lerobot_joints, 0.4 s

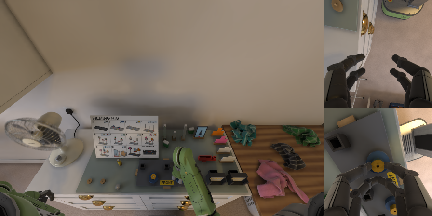R joints -21 -25 33 97 132 132 -10, 355 -91 52, 0 0 -100, -95 31 0, 21, tips 18 -18 146, 18 19 146, -18 4 145, -18 -4 145. L joints 72 -9 34 88 119 149 56, 196 550 103, 0 0 -100, -99 -16 0, 59, tips 18 38 146, 18 -37 147, -18 -37 147, -18 37 147. Torso joints 787. Base. Camera 114 2 837, 72 0 -70, 0 -100 0
{"right_j1.pos": -20.8, "right_j2.pos": -25.1, "right_j3.pos": 33.3, "right_j4.pos": 96.8, "right_j5.pos": 131.6, "right_j6.pos": 132.5, "right_j7.pos": -9.6, "right_grip.pos": 16, "right_thumb_x.pos": 18.1, "right_thumb_y.pos": -18.2, "right_thumb_z.pos": 145.7, "right_index_x.pos": 18.4, "right_index_y.pos": 18.6, "right_index_z.pos": 146.1, "right_middle_x.pos": -18.4, "right_middle_y.pos": 4.4, "right_middle_z.pos": 144.7, "right_ring_x.pos": -18.4, "right_ring_y.pos": -4.4, "right_ring_z.pos": 144.8, "left_j1.pos": 72.0, "left_j2.pos": -9.3, "left_j3.pos": 33.9, "left_j4.pos": 88.5, "left_j5.pos": 118.8, "left_j6.pos": 149.3, "left_j7.pos": 56.2, "left_grip.pos": 46, "left_thumb_x.pos": 17.9, "left_thumb_y.pos": 37.7, "left_thumb_z.pos": 146.4, "left_index_x.pos": 18.4, "left_index_y.pos": -36.8, "left_index_z.pos": 146.6, "left_middle_x.pos": -18.4, "left_middle_y.pos": -37.4, "left_middle_z.pos": 146.6, "left_ring_x.pos": -18.4, "left_ring_y.pos": 37.5, "left_ring_z.pos": 146.8, "t1.pos": 786.8, "forward.pos": 0.0, "left.pos": 0.0, "turn_left.pos": 0.0}

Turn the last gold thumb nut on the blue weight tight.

{"right_j1.pos": -18.1, "right_j2.pos": -20.5, "right_j3.pos": 26.8, "right_j4.pos": 100.3, "right_j5.pos": 129.9, "right_j6.pos": 134.9, "right_j7.pos": 39.7, "right_grip.pos": 5, "right_thumb_x.pos": 18.4, "right_thumb_y.pos": 17.4, "right_thumb_z.pos": 124.4, "right_index_x.pos": 18.4, "right_index_y.pos": -30.7, "right_index_z.pos": 110.6, "right_middle_x.pos": -18.4, "right_middle_y.pos": -38.9, "right_middle_z.pos": 105.9, "right_ring_x.pos": -18.4, "right_ring_y.pos": 39.1, "right_ring_z.pos": 105.9, "left_j1.pos": 72.0, "left_j2.pos": -9.3, "left_j3.pos": 33.9, "left_j4.pos": 88.5, "left_j5.pos": 118.8, "left_j6.pos": 149.3, "left_j7.pos": 56.2, "left_grip.pos": 46, "left_thumb_x.pos": 17.9, "left_thumb_y.pos": 37.6, "left_thumb_z.pos": 146.4, "left_index_x.pos": 18.4, "left_index_y.pos": -37.2, "left_index_z.pos": 146.7, "left_middle_x.pos": -18.4, "left_middle_y.pos": -37.5, "left_middle_z.pos": 146.6, "left_ring_x.pos": -18.4, "left_ring_y.pos": 37.7, "left_ring_z.pos": 146.6, "t1.pos": 786.9, "forward.pos": 0.1, "left.pos": 0.0, "turn_left.pos": 0.0}
